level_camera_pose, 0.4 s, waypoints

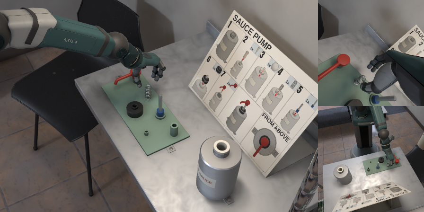R -32 986 999, 0 100 0, 82 0 58, 44, tips 15 18 124, 24 77 125, 7 76 125. Camera 1075, 0 74 67, 100 0 0
R492747500500600500582500558044t500500500i500500500m500500500

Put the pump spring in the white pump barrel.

R492754500500600500582500558029t500507500i500492500m500491500
